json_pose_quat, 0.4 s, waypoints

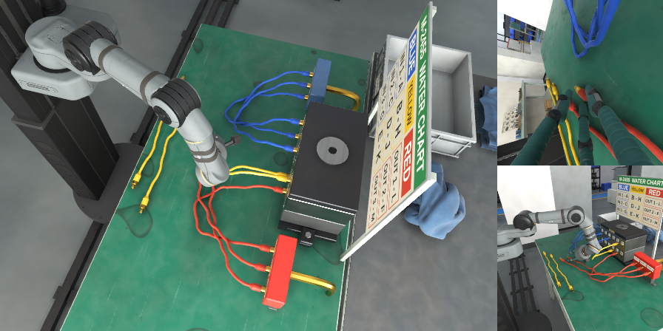R 472 18 24, -31 76 -57, 91 6 -41, 33. Base. Camera 717 -647 1081, -6 48 -88, 97 23 6
{"arm": {"position": [0.472, 0.018, 0.024], "rotation": [0.438, -0.669, -0.581, -0.151], "gripper": 0.033}, "base": [0.000, 0.000, 0.000]}

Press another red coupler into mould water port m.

{"arm": {"position": [0.472, 0.018, 0.019], "rotation": [0.436, -0.670, -0.583, -0.149], "gripper": 0.023}}
